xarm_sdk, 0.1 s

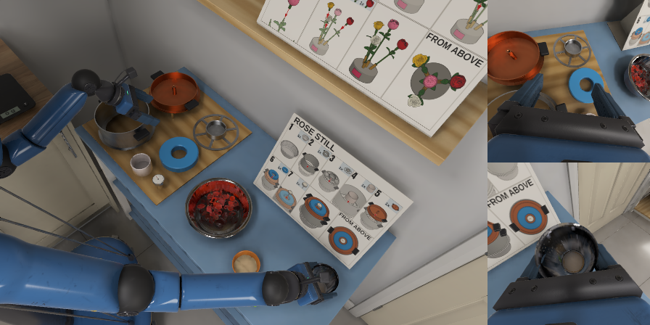R 756 -420 86, 78 -10 -62, -12 -99 1, 73. L 488 273 188, 69 -7 -72, -10 -100 0, 94. Base. Camera 389 -522 1050, 28 47 -83, 90 -42 6
right.set_servo_cartesian([755.9, -420.0, 86.0, 179.3, -51.9, -6.4])
right.set_gripper_position(661)
left.set_servo_cartesian([487.8, 273.0, 187.7, -180.0, -43.9, -5.6])
left.set_gripper_position(850)
base.move(0.0, 0.0, 0.0)

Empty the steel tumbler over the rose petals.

right.set_servo_cartesian([756.6, -421.3, 68.5, 179.8, -52.1, -6.9])
right.set_gripper_position(576)
left.set_servo_cartesian([487.7, 273.3, 187.7, -180.0, -43.9, -5.6])
base.move(0.0, 0.1, 0.0)
